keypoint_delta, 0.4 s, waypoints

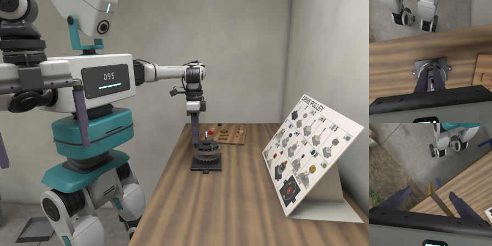R -275 172 419, 0 100 0, 82 0 57, 128. L 29 350 890, 0 100 0, 15 0 99, 15. Camera 1273, -1 30 95, 100 5 0

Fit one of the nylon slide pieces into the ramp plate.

R499500499501502502501499503 L500494500502500515497500485
